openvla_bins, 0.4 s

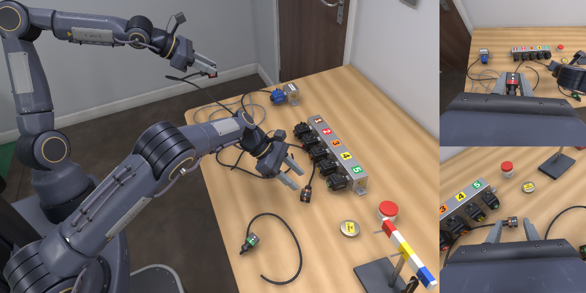R 216 91 951, 74 64 21, -41 68 -61, 46. L -25 -233 998, 85 33 40, 8 69 -72, 27. Camera 835, -15 -71 -69

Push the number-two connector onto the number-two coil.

136 143 140 127 126 125 101 128 128 128 128 128 128 1
